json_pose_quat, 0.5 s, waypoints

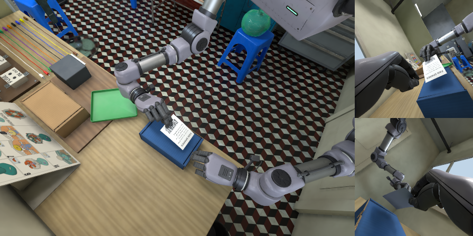R 449 80 959, -15 88 -45, -21 42 88, 0, tips 15 40 123, 21 52 125, 5 51 124, -12 42 56, -28 39 51. L 417 220 938, 36 -62 -70, -51 49 -70, 0, tips 15 -41 124, 21 -51 125, 5 -49 124, -12 -41 60, -27 -39 55. Base. Camera 568 300 1506, -26 -37 -89, -88 48 6
{"right": {"position": [0.449, 0.080, 0.959], "rotation": [0.008, 0.127, -0.843, -0.523], "gripper": 0.000, "thumb": [0.015, 0.040, 0.123], "index": [0.021, 0.052, 0.125], "middle": [0.005, 0.051, 0.124], "ring": [-0.012, 0.042, 0.056], "little": [-0.028, 0.039, 0.051]}, "left": {"position": [0.417, 0.220, 0.938], "rotation": [0.062, -0.324, 0.862, -0.385], "gripper": 0.000, "thumb": [0.015, -0.041, 0.124], "index": [0.021, -0.051, 0.125], "middle": [0.005, -0.049, 0.124], "ring": [-0.012, -0.041, 0.060], "little": [-0.027, -0.039, 0.055]}, "base": [0.000, 0.000, 0.000]}

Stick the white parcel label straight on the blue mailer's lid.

{"right": {"position": [0.454, 0.073, 0.943], "rotation": [-0.009, 0.137, -0.838, -0.528], "thumb": [0.016, 0.050, 0.120], "index": [0.020, 0.047, 0.122], "middle": [0.005, 0.046, 0.121], "little": [-0.027, 0.039, 0.051]}, "left": {"position": [0.416, 0.212, 0.933], "rotation": [0.062, -0.324, 0.862, -0.386], "thumb": [0.016, -0.044, 0.123], "index": [0.021, -0.049, 0.124]}}
